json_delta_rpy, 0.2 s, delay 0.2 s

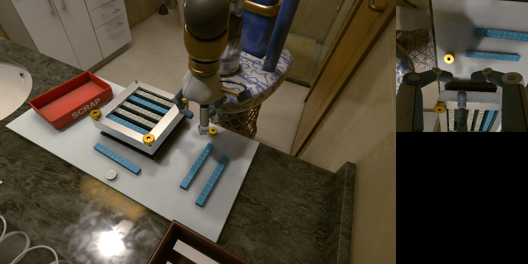R 426 192 81, 0 1 -100, 97 -24 0, 38, tips 0 -27 133, 23 13 133, -23 13 133. Camera 722 414 481, -51 -39 -77, -65 76 4

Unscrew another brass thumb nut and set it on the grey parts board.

{"arm": {"position": {"x": 23.7, "y": -9.0, "z": 7.3}, "rotation": {"roll": 0.1, "pitch": 0.2, "yaw": -23.8}}}
